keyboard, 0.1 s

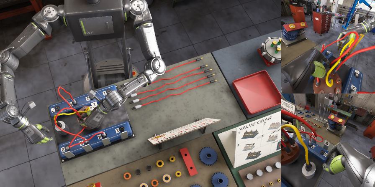R -445 1301 342, 32 93 18, 51 -1 -86, 13, tips 15 28 124, 15 67 125, 7 44 74, -10 40 66, -22 39 59. L -288 1286 417, -66 72 24, 28 -6 96, 0, tips 11 -36 124, 16 -59 126, 7 -45 63, -10 -43 56, -22 -42 51. Base. Camera 1458, 0 92 40, 100 0 0

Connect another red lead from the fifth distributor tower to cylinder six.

R> x1 L> f1 s1 x1
